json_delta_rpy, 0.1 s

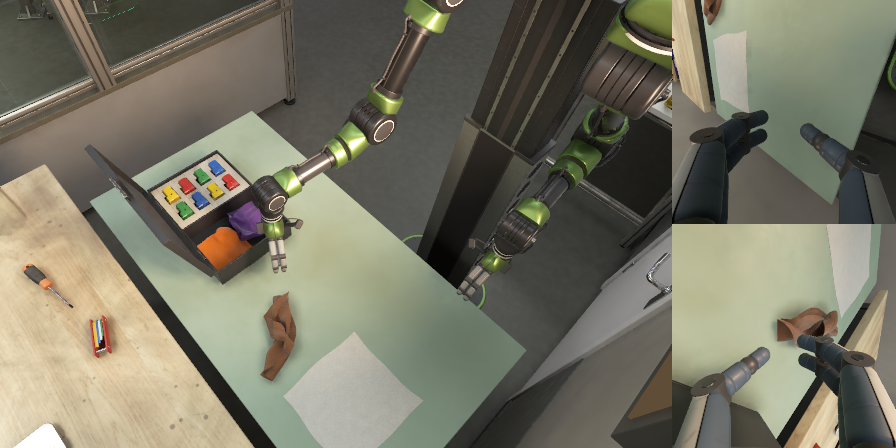R 612 -198 942, 34 56 -76, 35 67 65, 30, tips 0 -24 146, 12 23 147, -12 23 147. L 285 226 977, 67 -1 -74, -74 0 -67, 35, tips 0 27 146, 12 -25 147, -12 -26 147. Base. Camera 927 346 2084, -39 -39 -83, -74 67 3

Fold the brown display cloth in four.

{"right": {"position": {"x": 4.1, "y": 7.4, "z": -12.0}, "rotation": {"roll": 1.1, "pitch": 0.1, "yaw": -0.9}, "grip": 0.25}}
